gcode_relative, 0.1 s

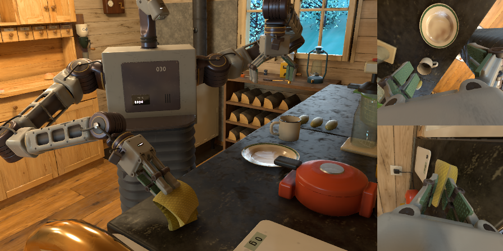R 619 23 976, 58 61 -54, -38 -39 -84, 20. L 288 398 1153, 0 0 -100, 0 -100 0, 112. Camera 1309 7 1383, -94 10 -34, 12 99 -3

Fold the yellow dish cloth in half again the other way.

T1 G91 G1 X0.0 Y0.0 Z0.0 A0.0 B0.0 C0.0 S19.6
